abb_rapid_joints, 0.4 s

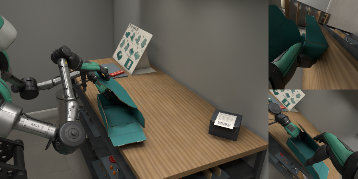R joints 70 17 -47 123 24 -103 47, 504 19 977, 24 7 -97, 93 26 25, 95, tips 15 -8 124, 21 101 126, 4 102 126, -13 102 121, -28 102 104. L joints 44 28 -17 87 80 -68 -91, 631 137 804, 56 -25 -79, 10 97 -23, 6, tips 15 -43 123, 21 -63 124, 4 -66 124, -12 -68 121, -27 -70 109. Torso joints 162. Base. Camera 216 -1054 1452, 37 83 -42, 91 -40 1
T_ROB_R: MoveAbsJ [69.8,17.1,-47.5,123.0,24.5,-103.0,47.0], vmax, fine, tool0;
T_ROB_R: g_MoveTo 94.5;
T_ROB_R: Set_thumb [14.9,-8.0,124.3];
T_ROB_R: Set_index [21.2,100.9,125.7];
T_ROB_R: Set_middle [3.9,102.2,125.8];
T_ROB_R: Set_ring [-12.6,102.5,121.2];
T_ROB_R: Set_little [-28.4,101.7,103.7];
T_ROB_L: MoveAbsJ [43.7,27.7,-16.9,87.0,79.6,-67.9,-91.5], vmax, fine, tool0;
T_ROB_L: g_MoveTo 6.3;
T_ROB_L: Set_thumb [15.5,-43.2,123.5];
T_ROB_L: Set_index [21.3,-62.9,124.1];
T_ROB_L: Set_middle [4.0,-66.1,123.9];
T_ROB_L: Set_ring [-12.0,-67.6,121.2];
T_ROB_L: Set_little [-27.4,-70.4,109.3];
Set_torso [161.6];
Set_base [0.0,0.0,0.0];

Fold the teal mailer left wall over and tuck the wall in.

T_ROB_R: MoveAbsJ [70.0,16.9,-47.5,122.5,24.5,-102.9,46.8], vmax, fine, tool0;
T_ROB_R: g_MoveTo 96.0;
T_ROB_R: Set_thumb [14.9,-8.1,124.3];
T_ROB_R: Set_index [21.4,108.4,122.3];
T_ROB_R: Set_middle [3.8,101.8,125.5];
T_ROB_R: Set_ring [-12.6,102.3,121.3];
T_ROB_R: Set_little [-28.3,102.6,103.7];
T_ROB_L: MoveAbsJ [43.4,27.0,-17.9,84.6,79.2,-67.2,-95.6], vmax, fine, tool0;
T_ROB_L: g_MoveTo 0.0;
T_ROB_L: Set_thumb [16.5,-56.3,118.5];
T_ROB_L: Set_index [21.0,-60.8,123.2];
T_ROB_L: Set_middle [4.3,-65.5,123.5];
T_ROB_L: Set_ring [-12.0,-66.6,121.2];
T_ROB_L: Set_little [-27.5,-68.3,109.3];
Set_base [0.0,0.1,0.0];
